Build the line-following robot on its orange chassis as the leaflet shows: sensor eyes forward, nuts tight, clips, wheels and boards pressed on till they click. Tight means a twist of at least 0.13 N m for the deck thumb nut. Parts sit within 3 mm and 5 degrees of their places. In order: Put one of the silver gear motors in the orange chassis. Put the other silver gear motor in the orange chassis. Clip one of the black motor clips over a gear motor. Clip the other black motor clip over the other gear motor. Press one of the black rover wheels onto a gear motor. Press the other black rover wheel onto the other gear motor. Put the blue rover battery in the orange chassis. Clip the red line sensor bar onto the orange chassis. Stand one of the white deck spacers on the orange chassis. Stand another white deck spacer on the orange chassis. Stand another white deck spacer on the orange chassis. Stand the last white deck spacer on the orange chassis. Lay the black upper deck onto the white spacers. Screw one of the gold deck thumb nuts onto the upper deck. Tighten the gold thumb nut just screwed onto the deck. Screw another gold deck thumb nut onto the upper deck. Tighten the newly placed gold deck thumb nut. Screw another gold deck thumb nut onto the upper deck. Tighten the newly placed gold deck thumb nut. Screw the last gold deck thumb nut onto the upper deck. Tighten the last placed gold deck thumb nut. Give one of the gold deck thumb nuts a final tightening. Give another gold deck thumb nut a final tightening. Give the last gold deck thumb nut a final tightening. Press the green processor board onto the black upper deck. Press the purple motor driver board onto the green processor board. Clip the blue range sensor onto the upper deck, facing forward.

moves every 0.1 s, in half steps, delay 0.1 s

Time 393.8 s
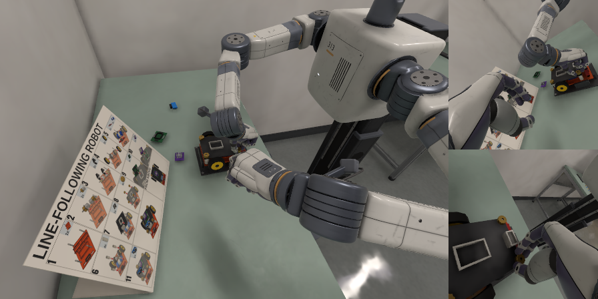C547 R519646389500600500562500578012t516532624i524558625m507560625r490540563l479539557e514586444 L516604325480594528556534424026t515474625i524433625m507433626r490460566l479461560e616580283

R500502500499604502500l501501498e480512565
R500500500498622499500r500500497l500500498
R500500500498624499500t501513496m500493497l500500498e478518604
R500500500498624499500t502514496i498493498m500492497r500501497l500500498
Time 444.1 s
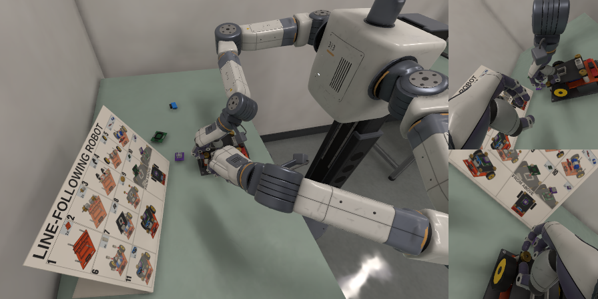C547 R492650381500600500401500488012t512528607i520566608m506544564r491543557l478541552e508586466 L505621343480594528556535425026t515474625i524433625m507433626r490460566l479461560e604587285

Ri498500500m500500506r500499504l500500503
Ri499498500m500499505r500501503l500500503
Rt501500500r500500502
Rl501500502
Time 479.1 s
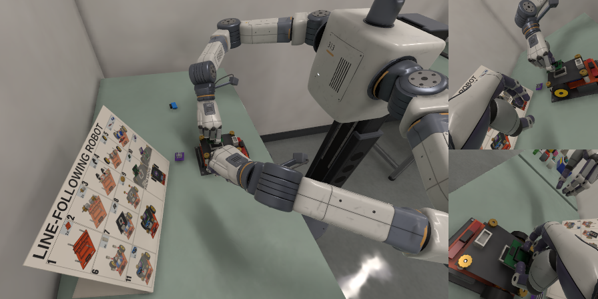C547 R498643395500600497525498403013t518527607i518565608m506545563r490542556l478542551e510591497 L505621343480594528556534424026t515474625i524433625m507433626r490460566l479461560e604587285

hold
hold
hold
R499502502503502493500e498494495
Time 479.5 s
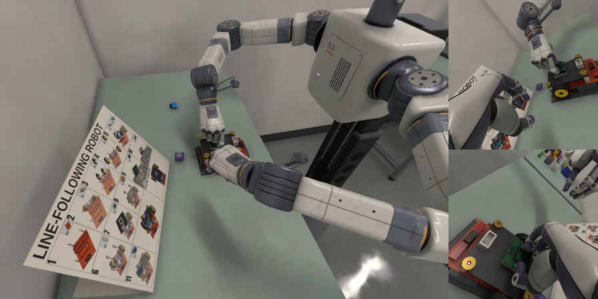C547 R499644394500600498528498404013t518527607i518565608m506545563r490542556l478542551e511592496 L505621343480594528556534424026t515474625i524433625m507433626r490460566l479461560e604587285

R497504501505506489500
R497506501504506491500
R500506500
R500504500
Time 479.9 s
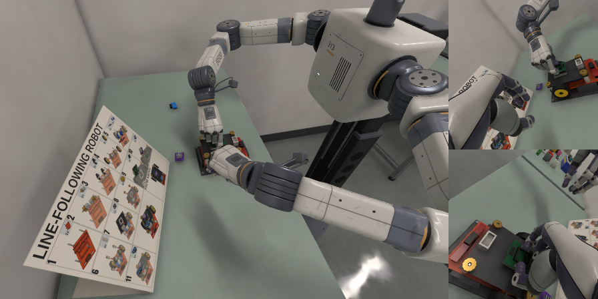C547 R499645395506600500525499403013t518527607i518565608m506545563r490542556l478542551e510591495 L505621343480594528556534424026t515474625i524433625m507433626r490460566l479461560e604587285

R500504500
R500506500
R500506500
R498506499
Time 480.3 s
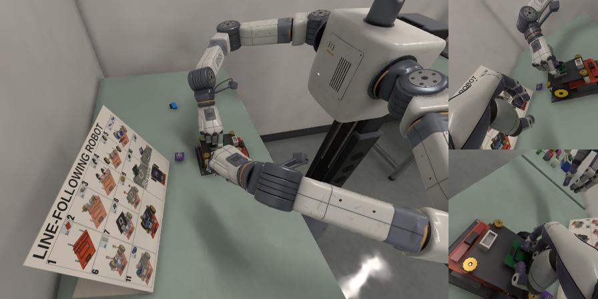C547 R499646394506600500525499403013t518527607i518565608m506545563r490542556l478542551e510592495 L505621343480594528556534424026t515474625i524433625m507433626r490460566l479461560e604587285

R500506500
hold
hold
R500500500
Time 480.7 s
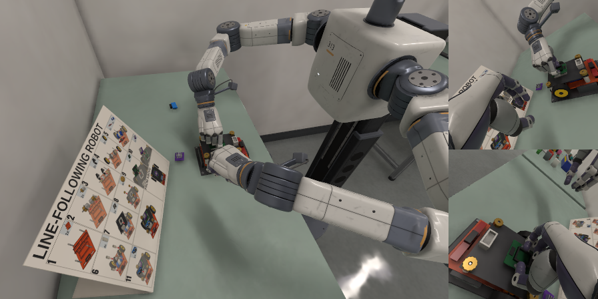C547 R499647394506600500524499403013t518527607i518565608m506545563r490542556l478542551e510592495 L505621343480594528556534424026t515474625i524433625m507433626r490460566l479461560e604587285

hold
hold
R500506500501498498500
R500514500502498496500
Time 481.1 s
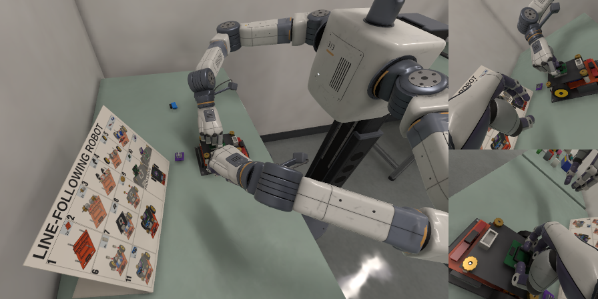C547 R499647394506600500525499403013t518527607i518565608m506545563r490542556l478542551e510592495 L505621343480594528556534424026t515474625i524433625m507433626r490460566l479461560e604587285

R500520500
R500524500
R500530500
R500536500
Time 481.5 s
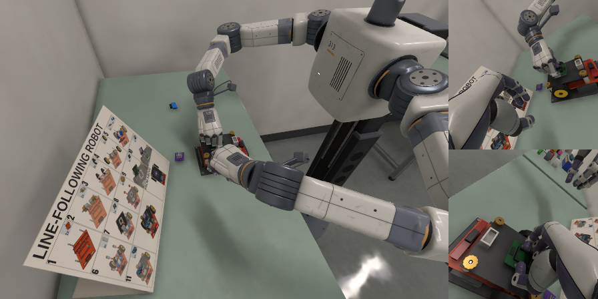C547 R499648395507600500525499403013t518528606i518565607m506545563r490542556l478542551e510593494 L506621344479594528556534424026t515474625i524433625m507433626r490460566l479461560e604587285

hold
hold
R500528500
R500520500
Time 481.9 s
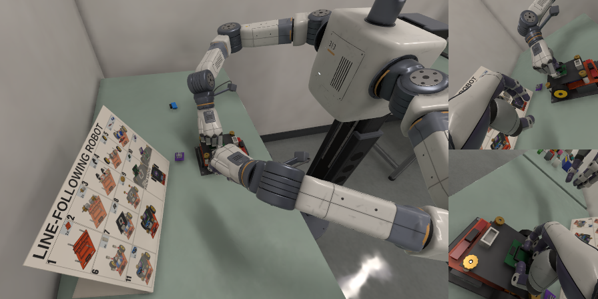C547 R499649395506600500525499403013t518528605i518565607m506545563r490542556l478542551e510594494 L506621344479594527556534424026t515474625i524433625m507433626r490460566l479461560e604587285

R500514500
R501510498
R501508498
hold
hold
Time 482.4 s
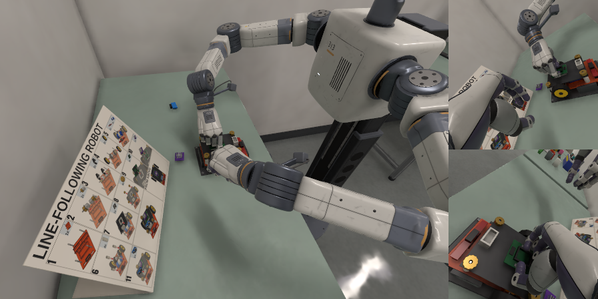C547 R499648395507600501525499403013t518528606i518565607m506545563r490542556l478542551e510594494 L505621344480594528556534424026t515474625i524433625m507433626r490460566l479461560e604587285

R500502500
R500496500
R500494500
hold
R500496500
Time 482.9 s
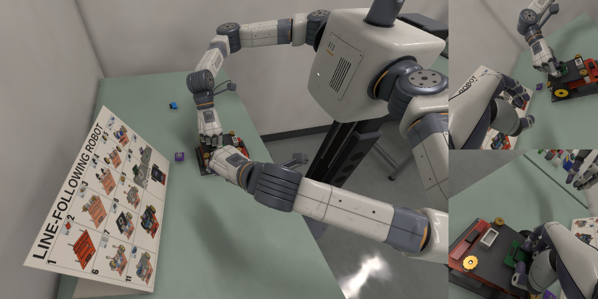C547 R499648394507600501525499403013t518528607i518565608m506545563r490542556l478542551e510593494 L505621343480594528556534425026t515474625i524433625m507433626r490460566l479461560e604587285

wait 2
Lt500501500i500498501
Lt499509502i498489503m499508494
Lt499522502i497475502m498522476
Lt500532499i496468498m499522461
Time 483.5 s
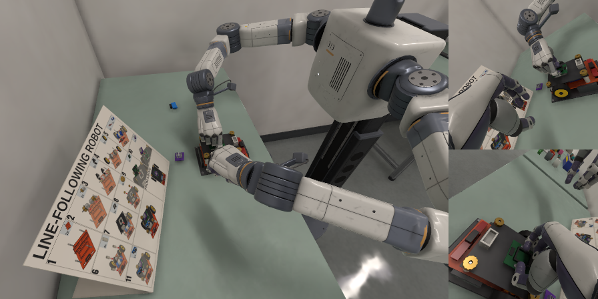C547 R499648395507600501525499403012t518527607i518565608m506545563r490542556l478542551e510593494 L505621343480594528556534424032t515479626i523425628m506438622r490460566l479461560e604587285

Lt500529497i494474496m500512459
Lm501502474
Li496495498m501500488
hold
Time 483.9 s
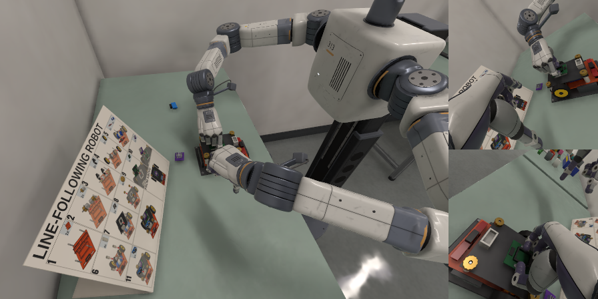C547 R499648395507600501525499403012t518527607i518565608m506545563r490542556l478542551e510593494 L505621343480594528556534424070t515511623i517395624m506456577r490460566l479461560e604587285

hold
R500500500t500504498i500495498 Lt500485501i499510501
R500504500t499500500i500499500 Lt500484500i499512501
Rt500498500i500502500 Lt500486497i499511499
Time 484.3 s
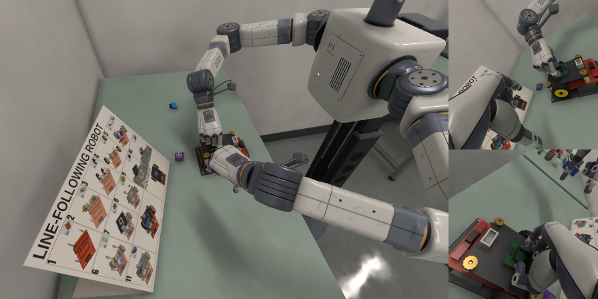C547 R499648395507600501525499403013t518527607i518565608m506545563r490542556l478542551e510593494 L505621343480594528556534424059t515504624i515403626m506457574r490460566l479461560e604587285

Rt500495501i500504500 Lt500491492i500509492
Rt499493500i499507499m500499503r500499502l500499501 Lt501488484i501510484
R499498502t499493501m500499507r500497503l501497503 Li501511484
R496480514500502500500t498494499m500498507r500498506l501498506e500484515 Lt501489490i501510490
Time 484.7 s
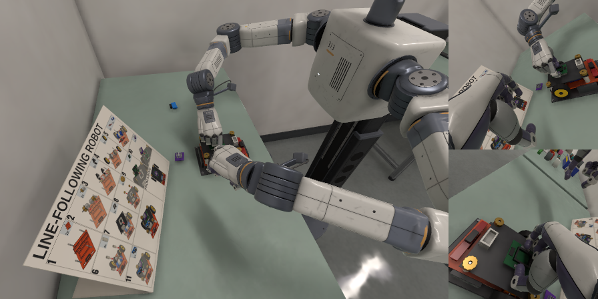C547 R499648394507600501525499403020t517523607i517570608m506544564r490542557l478542551e510594494 L505621343480594528556534424034t516487613i515419614m506457574r490460566l479461560e604587285

R491456529495506502500t499498499m500499507r500499504l501498505e504476539 L498498504t500494498i500501500
R481442562485516504500t500502499m500500505r500500503l500500502e521478586 L486490518499494497500t500496499i501504499m500500499l500500499
R472440593478526505500r500500502l500500502e541482624 L470486537496488494500t501497500i501505499m500499500l500499500
R466440616472534505500i500499500r500500502l500500502e565490645 L448496567492474488500t501498499
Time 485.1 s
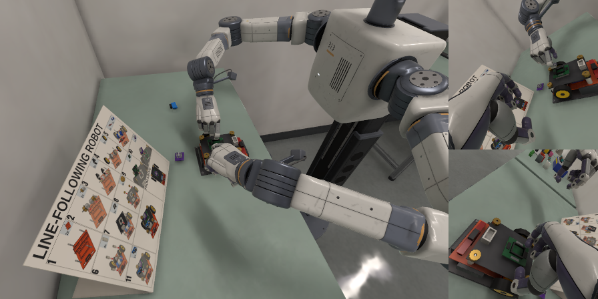C547 R496639403505600494518493402023t516520606i517573608m506543573r490540562l478539556e512590503 L503620345480594527558533426023t516479607i516425609m506457574r490460566l479461559e602587286

R464442620467536505500t500501500m500500501r500500502e579494638 L431508590488462484500t500498499
R468448611471532502500r500500502l500500502e581496617 L427514595484454482500
R469452598473528501500r500500502e577490593 L428514588481450483500t500501500i500501500e383490555
R469450598480520500500 L426516587480442482500t500497499i501506498m500501498r500500499l501500499e372500576
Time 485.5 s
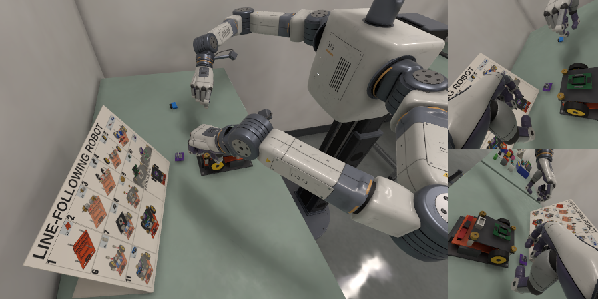C547 R489627426498596473495472404021t516522606i517572607m506543574r490540565l478539559e527588531 L490622362487598514579519442019t516477606i517430608m506456574r490460566l478460560e585583291

R466446605489510500500 L420518596476434485500t501499500i500500499m500501500r500500501l500501500e360496602
R465448603 L415522602474432489500t500499500e355488633
R467454593 L413528608473434492500i499497501m500500501r500500501e365488656
R477468566 L427554590474442495500e393502656
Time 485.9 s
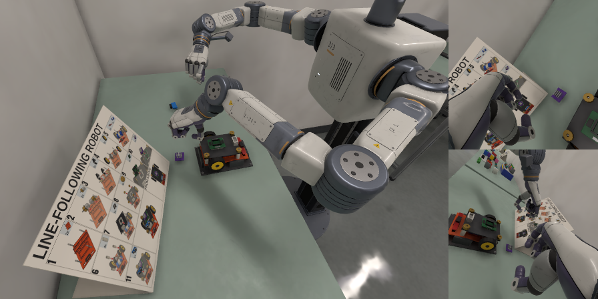C547 R482616446495594466488465407021t516522606i517572607m506543574r490540565l478539559e539584544 L474626381496600494598503481017t517476606i517430607m506457574r490460566l478461560e557582311

R489482530 L450586563477452498500e430524633
L474608534483466499500e461542597
L490612513491484500500
L498598499
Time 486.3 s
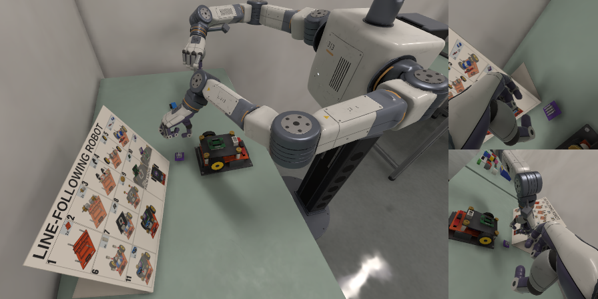C547 R480613453496594466488466407021t516522606i517572607m506543574r490540565l478539559e542583546 L465643393503598480599499511018t517476606i517430608m506457574r490460566l478461560e541586338

L501578498
R502500501500502500500 L500550500
L500522500
hold
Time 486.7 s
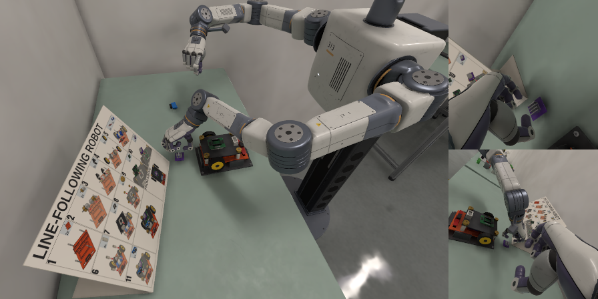C547 R480613452495594466488466407021t516522606i517572607m506543574r490540565l478539559e542583546 L465657392502598479599500511018t517476606i517430608m506457574r490460566l478461560e541594341

hold
hold
L500500500
L500504500
L499516502
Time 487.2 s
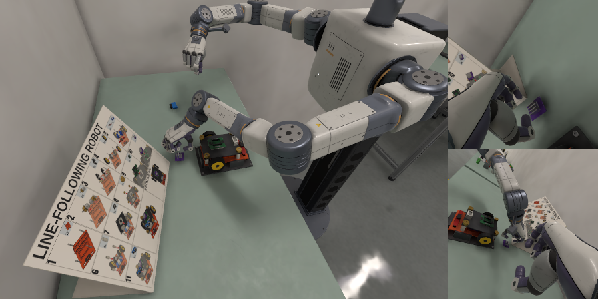C547 R480613452495594466487466407021t516522606i517572607m506543574r490540565l478539559e542583546 L465658392502598479599500511018t517476606i517430608m506457574r490460566l478461560e541595341

L498528504500502500500
L498534504
L499532502500502500500
L500518500
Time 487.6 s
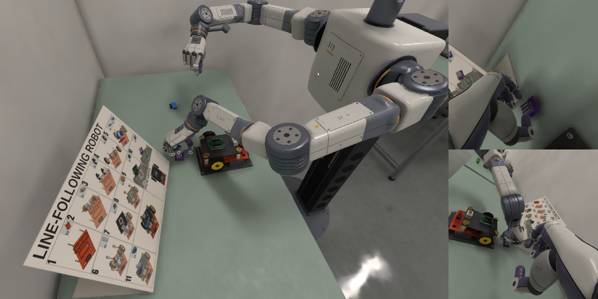C547 R480613452495594466487466407021t516522606i517572607m506543574r490540565l478539559e542583546 L465663393502598479599500510018t517476606i517430608m506457574r490460566l478461560e541597343

hold
R500500500
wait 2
Lt501495500i501505500
hold
Li501505500
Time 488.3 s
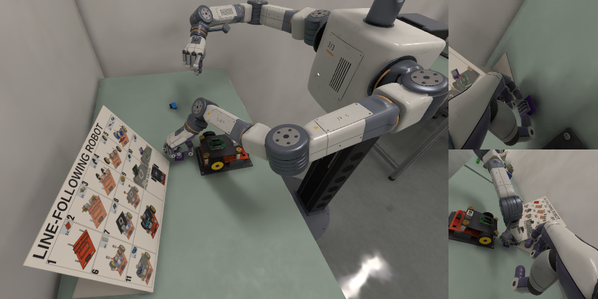C547 R480613452495594466487466407021t516522606i517572607m506543574r490540565l478539559e542583546 L465664393502598479600500510016t517475606i517431608m506457574r490460566l478461560e542599343

Lt500498500i500505500
Li500505500
Lt500499500i500505500
Li500501500
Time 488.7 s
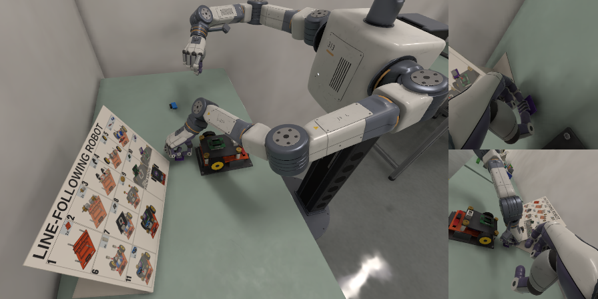C547 R480613452495594466487466407021t516522606i517572607m506543574r490540565l478539559e542583546 L465664393502598479600500510009t518471606i518437608m506457574r490460566l478461560e542599343

Lt500498499i500502498m500500499r500500499l501499499
L500502500t500495498i501505497m500500497r500500497l501500497
Lt500494497i501507496
Lm500500497r500500497l501500497
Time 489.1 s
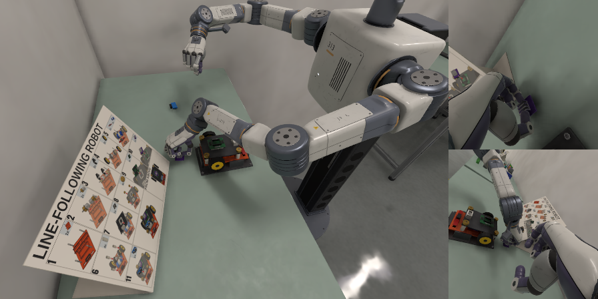C547 R480613452495594466487466407021t516522606i517572607m506543574r490540566l478539559e542583546 L465665393502598479600500510007t518470606i518438607m506457572r490460565l479461558e542599343

Lt501493498i502509497m500500497r500500497l501499497
Lm500500497r500500497
Lm500500497r500500497l500500498
Lt500493497m500500497r500500497l500500498
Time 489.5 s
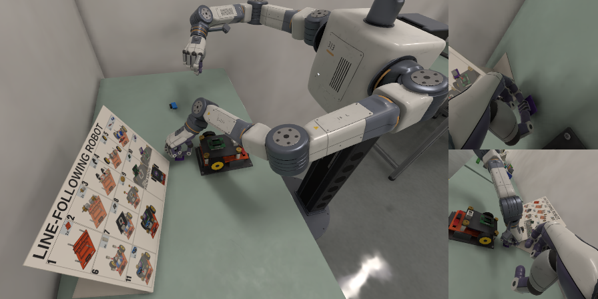C547 R480613452495594466487466407021t516522606i517572607m506543574r490540565l478539559e542583546 L465664393502598479600500510006t518469607i519439608m506457569r490460561l479460555e542599343

L500498500
L500474500m500500497r500499497l500499498e496480494
L502446501500504500500e496466485
L517420501503526499500e506454452
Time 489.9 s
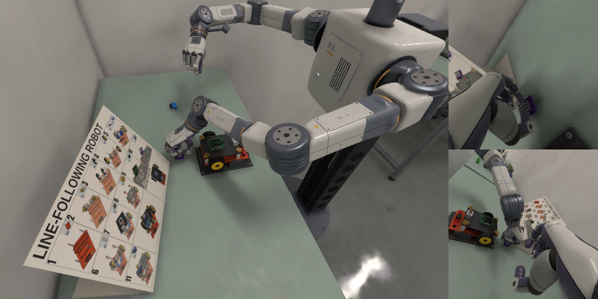C547 R480613452495594466487466407021t516522606i517572607m506543574r490540566l478539559e542583546 L465661393502598479600500509006t518469607i519439609m506457565r491459558l479460552e541597343

L537414501505548498500i501509495m500499498r499499499l500499499e521454424
L551426499506566501500e534460410
L561448501506578501500e542468411
L563464502504582500500m500499499r500498499
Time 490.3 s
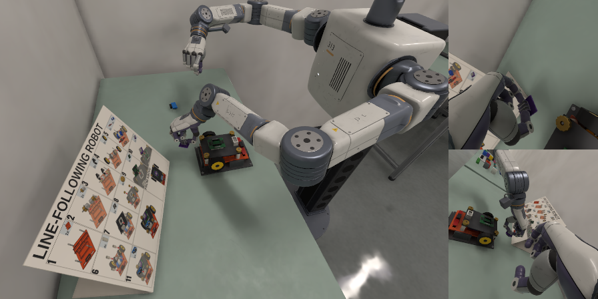C547 R480613452495594466487466407021t516522606i517572607m506543574r490540566l478539559e542583546 L472645393494598483596501473007t518469607i518439609m506456563r490458557l478459551e545588329

L562470504504582502500
L564470504500584504500
L568472504499582506500
L575474505497580507500
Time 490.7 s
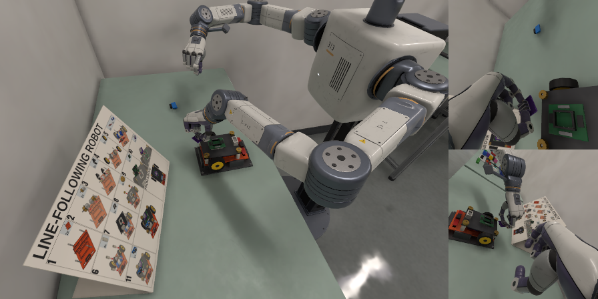C547 R480613452495594466487466407021t516522606i517572607m506543574r490540566l478539559e542583546 L485639394484598489565502424007t518469607i518439609m506455562r490457556l478459551e554584315

L577482504497572507500
L557506504497548503500e521498478
L530530502499522502500e511508490
L508528501500506500500
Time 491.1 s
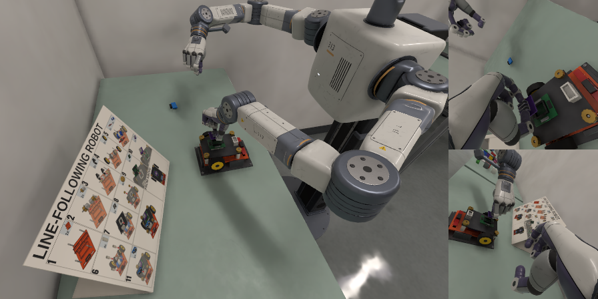C547 R480613452495594466487466407021t516522606i517572607m506543574r490540566l478539559e542583546 L498637395476597495528502404007t518469607i518439609m506455562r490457556l478459551e560582307

L503512499501502498500
L500500500
hold
R500500500
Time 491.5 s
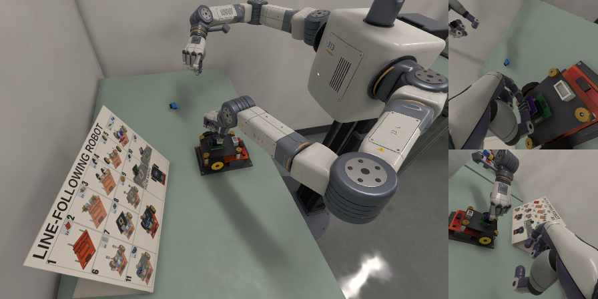C547 R480613452495594466487466407021t516522606i517572607m506543574r490540566l478539559e542583546 L499640395476597496527502404007t518469607i518439609m506455562r490457556l478459551e561583307

L498502499499500497500
L496502498500500491500
L496502498500502491500
L498504499
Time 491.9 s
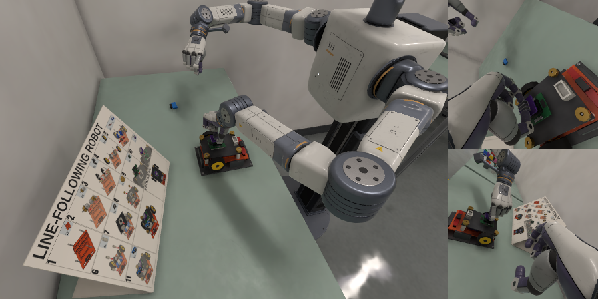C547 R480613452495594466487466407021t516522606i517572607m506543574r490540566l478539559e542583546 L498640395480598496527501404007t518469607i518439609m506455562r490457556l478459551e560583308

L500506500501500498500
hold
L500504500
L500506500
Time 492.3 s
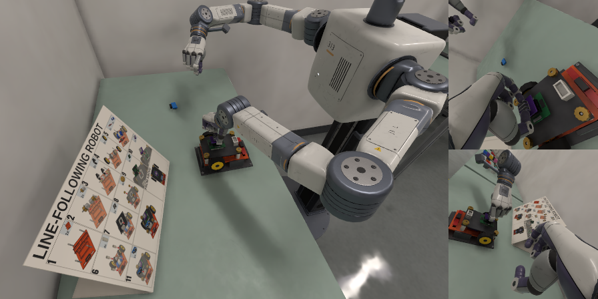C547 R480613452495594466487466407021t516522606i517572607m506543574r490540566l478539559e542583546 L498641395481598496526501404007t518469607i518439609m506455562r490457556l478459551e560584308

L500508500
L500506500
L501506498
hold
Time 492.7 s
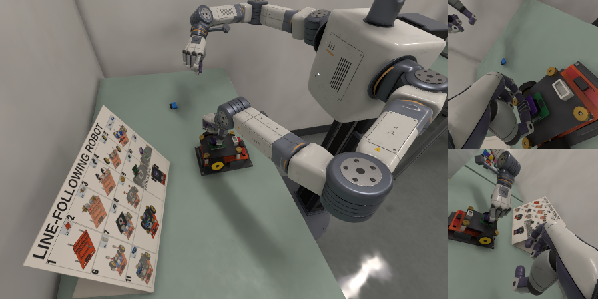C547 R480613452495594466487466407021t516522606i517572607m506543574r490540566l478539559e542583546 L498642395481598496526501404007t518469607i518439608m506455562r490457556l478459551e560584308

hold
hold
hold
L499506502498502504500
